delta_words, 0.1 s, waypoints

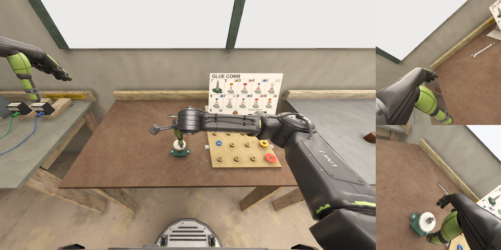R -39 444 354, -1 100 1, -26 -1 97, 76, tips 15 1 124, 24 92 126, 6 92 125, -10 40 66, -21 40 59. L -389 182 330, 0 100 0, 0 0 -100, 96, tips 15 12 123, 21 -106 124, 4 -106 125, -13 -107 122, -28 -104 102. Base. Head 0 46. Camera 563, 0 72 69, 100 0 0

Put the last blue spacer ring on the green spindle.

R up 9 near 1 cw 1 close 1t500501500i500500500m500500500r500500500l499500499 L right 0 tipaway 0 B500501500 E503499
